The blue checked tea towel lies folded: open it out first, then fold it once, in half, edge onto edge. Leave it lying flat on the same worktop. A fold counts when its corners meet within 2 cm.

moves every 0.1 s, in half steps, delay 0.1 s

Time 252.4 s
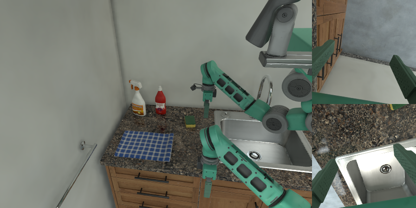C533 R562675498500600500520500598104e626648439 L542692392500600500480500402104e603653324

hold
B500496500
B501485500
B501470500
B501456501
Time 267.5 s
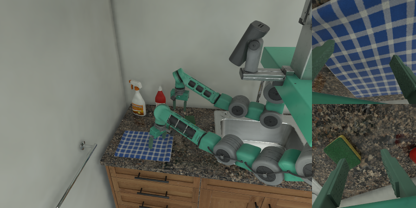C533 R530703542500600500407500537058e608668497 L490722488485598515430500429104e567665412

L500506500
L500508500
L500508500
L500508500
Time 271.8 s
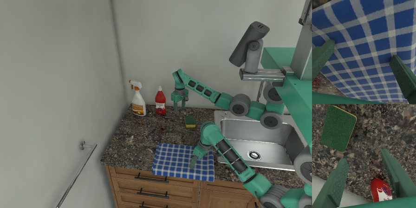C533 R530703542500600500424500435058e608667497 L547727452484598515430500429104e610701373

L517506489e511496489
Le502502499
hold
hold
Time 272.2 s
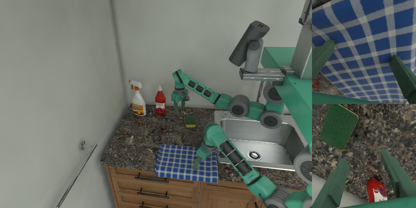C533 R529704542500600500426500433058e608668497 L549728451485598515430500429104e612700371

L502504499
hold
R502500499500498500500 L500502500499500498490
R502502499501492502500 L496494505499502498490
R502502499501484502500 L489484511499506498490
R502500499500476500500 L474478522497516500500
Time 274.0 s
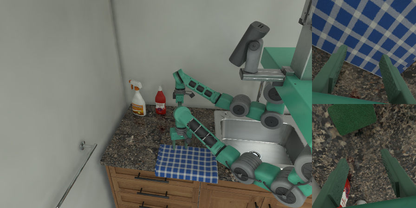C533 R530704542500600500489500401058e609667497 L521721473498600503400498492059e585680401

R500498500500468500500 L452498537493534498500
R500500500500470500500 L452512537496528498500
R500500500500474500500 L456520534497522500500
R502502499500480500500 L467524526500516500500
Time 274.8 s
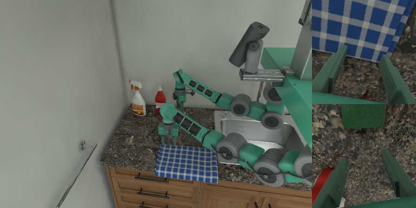C533 R530704542500600500518501402058e609666496 L508725484500600499402500520059e571664414

hold
L494508502500498500494
L488516504
L485520504502498499500
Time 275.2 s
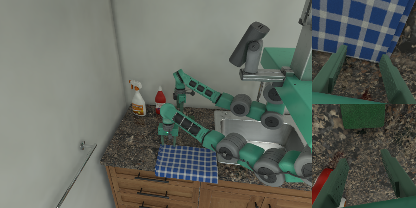C533 R530704542500600500518501402058e609666496 L507726484500600499402500520059e570663415

L485520504
L490514500
L496504501501500502500
hold
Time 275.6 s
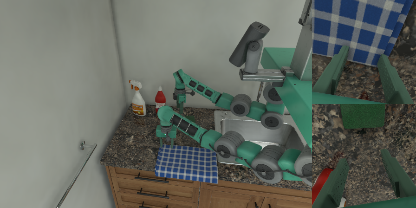C533 R530704542500600500518501402058e609666496 L504729484500600500402500519053e569663415

L501500502
hold
hold
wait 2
L500504500
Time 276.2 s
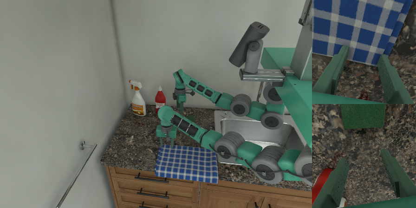C533 R530704542500600500518500402058e609666496 L505729485500600500402500519053e569663415

hold
L500506500
L500504500
L500506500
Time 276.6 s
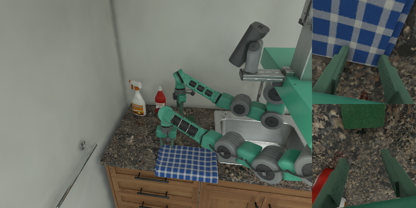C533 R530704542500600500518501402058e609666496 L505730485500600500402500519052e569663415

L500506500
L500500500
hold
hold
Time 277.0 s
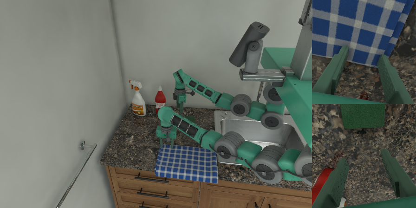C533 R530704542500600500518501402058e609666496 L505730485500600500402500519052e569663415

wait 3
L502500499500502500496
L504500499499502498492
L504502499
L504502499500500500490
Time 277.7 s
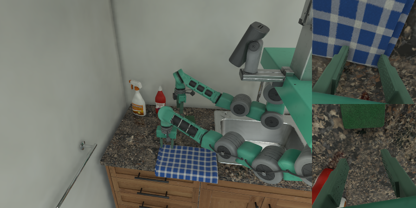C533 R530704542500600500518500402058e609666496 L505730484500600500402500520052e569663415

L504502499
L506502498500500500492
L504502499
L504502499500500500493
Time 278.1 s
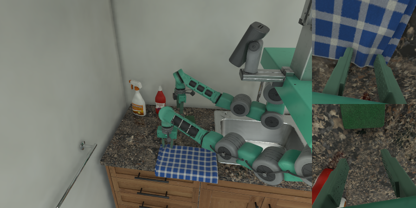C533 R530704542500600500518500402058e609666496 L506730484500600500402500520036e570664415

L504502499
L506502498500500500493
L507500500
L509502498500500500490
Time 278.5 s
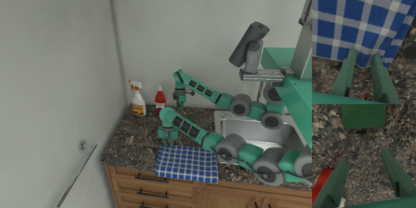C533 R530704542500600500518500402058e609666496 L507730484500600500402500520025e571665414

L509502498500500500493
L509502498500500500490
L509500498
L510502497500500500483
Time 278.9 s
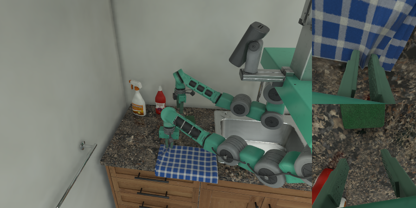C533 R530704542500600500518500402058e609666496 L509731484500600500402500520018e572668413

L510502497
L510504497
L507502500
hold
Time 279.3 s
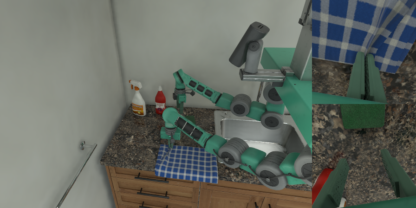C533 R530704542500600500518500402058e609666496 L511731483500600500402500520003e574669413

hold
hold
hold
R500500500500494500500 L501484494500504500500
R499500498500488500500 L501464484500508500500
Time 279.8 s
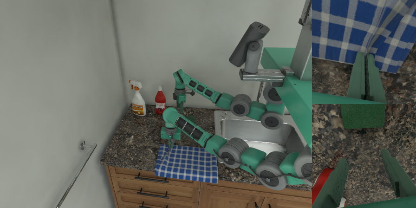C533 R530704542500600500519501402058e609666496 L511731483500600500402500521003e574670412

R495498491500478500500e496508501 L497442467500514500500
R492496483499472498500e493512498 L492432450499520498500e505500484
R488494469499466498500 L486428435499524498500
R485492461500464500500e496506488 L480434425499528498500
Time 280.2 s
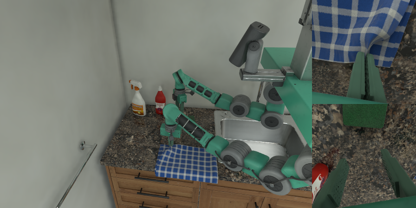C533 R528703539500600500536500407058e608667496 L510718474500600500405500533003e575670407

R485490454500462500500 L480438417499528498500
R483492452500464500500 L478440416499528498500
R483492452500464500500e495504486 L478442419500528500500
R481494449500464500500 L478444419500528500500
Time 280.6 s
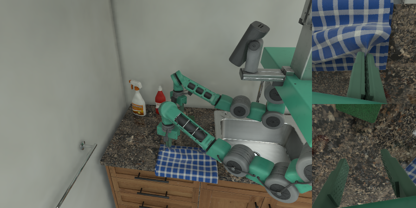C533 R525701529500600500559500419058e607667493 L505705458500600501414500550003e575668399

R478506441500462500500 L483456422497528500500
R472520431500462500500 L487468427497528500500
R469534420500464500500 L492484430499528498500
R467544414500464500500 L496492432500528500500
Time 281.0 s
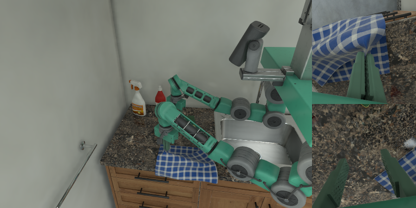C533 R520704516500600500578500437058e606669489 L503698443500600500425500566003e576665392

R463548410498464501500 L499496433500528500500
R462548411498464501500 L498496436500528500500
R461546414500464500500 L497496437499526498500
R464548417500466500500 L497498440497526500500
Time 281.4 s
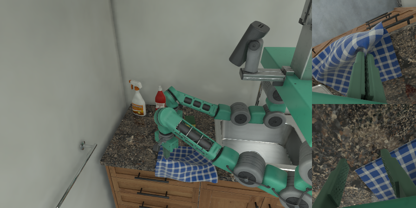C533 R513714498500600500591500459058e603673484 L502698430500600500439500579003e580665385

R467546427500468500500 L497500447498524501500
R472546444498472501500 L500504457500520500500
R478538461498480501500 L500504470500514500500
R485526477498486501500 L500502480500510500500
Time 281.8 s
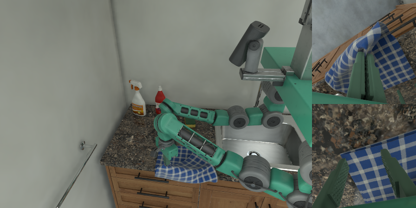C533 R507723486500600500597500477058e600675480 L502698421500600500451500587003e582665381

R491512489
hold
hold
L500502500
hold
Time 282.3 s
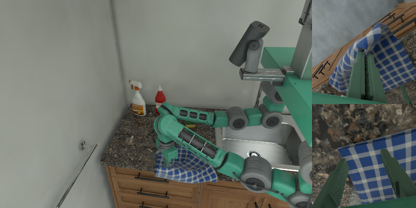C533 R506725484500600499598500480058e599676480 L502698420500600500453500588003e583665380

hold
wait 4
R504508499
R508516501503500500500
R512522499
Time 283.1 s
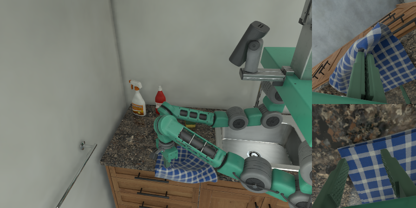C533 R506725484500600500598500480058e600677480 L502698420500600500452500588003e583665380

R510520500
R507512500
hold
hold
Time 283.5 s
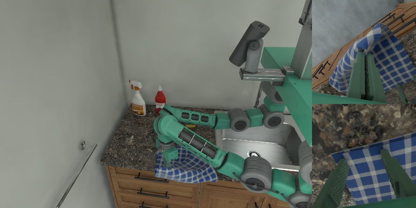C533 R508729484500600501598500480058e602678480 L502698420500600500452500588003e583665380

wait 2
R500502500
R500504500
R499504498497500500500
R499504498
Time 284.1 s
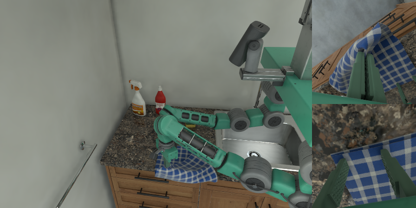C533 R508729484500600501598500480058e602678480 L502698420500600500452500588003e583665380

R498504501
R500506500
R500504500
R500506500
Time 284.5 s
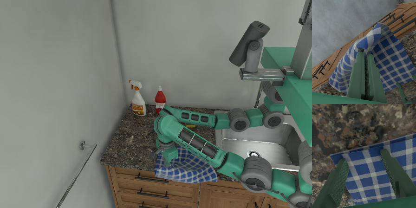C533 R508730484500600499598500480058e602679480 L502698420500600500452500588003e583665380

R500500500
hold
hold
hold
hold
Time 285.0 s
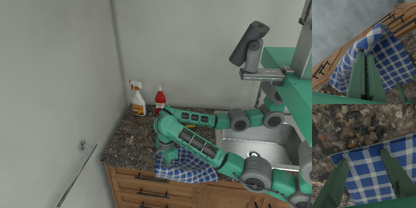C533 R508730484500600499598500480058e601679480 L502698420500600500452500588003e583665380

hold
R503500500502502499496
R504502499503502500492
R504502499
R506502498500500500490
R504502499
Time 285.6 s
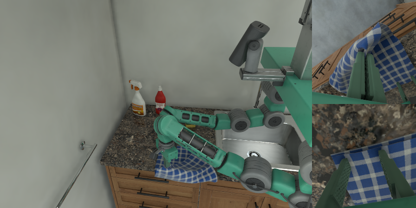C533 R509730484500600501598500479047e602679480 L502698420500600500452500588003e583665380

R504502499500500500494
R504502499
R506502498500500500492
R507502500
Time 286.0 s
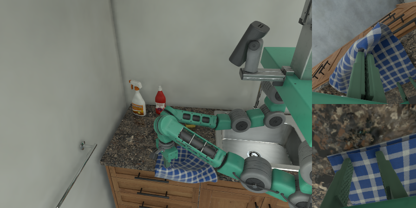C533 R510731484500600501598500479037e603679479 L502698420500600500452500588003e583665380

R509502498500500500490
R509502498500500500493
R508502497500500500490
R509502498
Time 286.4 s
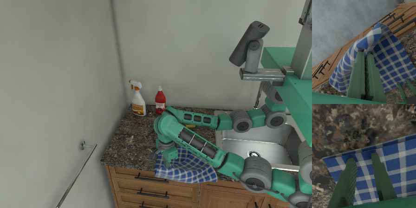C533 R511731483500600500598500479027e605680479 L502698420500600500452500588003e583665380

R509502498500500500484
R509502498
R510502497500500500490
R513502497500500500486
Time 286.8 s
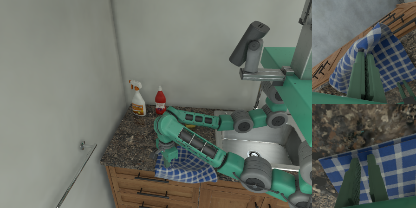C533 R513731483500600500598500479011e607681479 L502698420500600500452500588003e583665380

R512502499
R507502500
hold
R500500500
